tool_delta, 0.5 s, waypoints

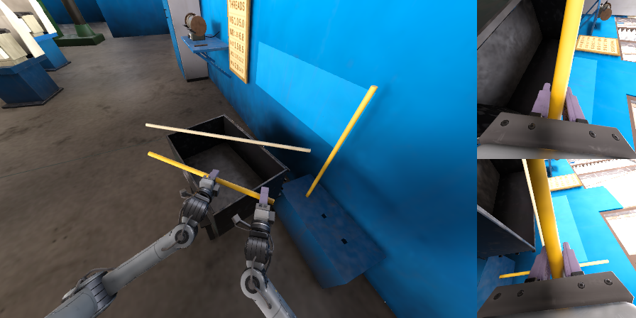R 104 555 335, 22 -4 98, -4 -100 -3, 26. L -105 573 434, 19 31 93, 11 -95 30, 26. Base. Head 24 47. Camera 955, 0 73 68, 100 0 0

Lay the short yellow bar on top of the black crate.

R489438569524501507474 L485469582526503508474 B500500500
